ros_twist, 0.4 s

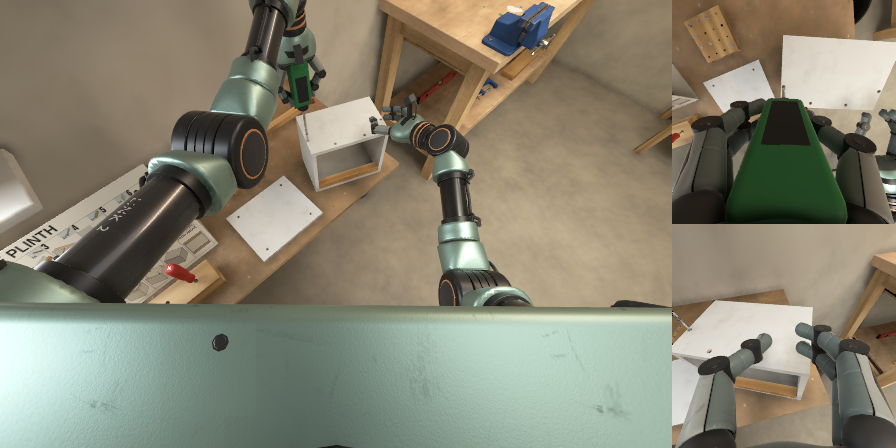R 699 -116 257, 77 50 -41, 54 -84 0, 26, tips 0 -22 146, 12 20 146, -12 21 146. L 671 88 355, 1 -1 -100, 36 -93 1, 35, tips 0 26 145, 12 -26 146, -12 -26 146. Base. Camera 117 0 820, 42 0 -91, 1 -100 0

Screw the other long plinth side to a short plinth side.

right_twist: {linear: {x: 0.000, y: 0.000, z: 0.000}, angular: {x: 0.00, y: 0.00, z: 0.00}}
right_gripper: {position: 0.026}
right_thumb: {thumb_x: 0.000, thumb_y: 0.000, thumb_z: 0.000}
right_index: {index_x: 0.000, index_y: 0.000, index_z: 0.000}
right_middle: {middle_x: 0.000, middle_y: 0.000, middle_z: 0.000}
left_twist: {linear: {x: -0.001, y: 0.000, z: -0.020}, angular: {x: 0.00, y: 0.00, z: 0.00}}
left_gripper: {position: 0.020}
left_thumb: {thumb_x: 0.000, thumb_y: 0.000, thumb_z: 0.000}
left_index: {index_x: 0.000, index_y: 0.000, index_z: 0.000}
left_middle: {middle_x: 0.000, middle_y: 0.000, middle_z: 0.000}
cmd_vel: {linear: {x: 0.000, y: 0.000}, angular: {z: 0.000}}
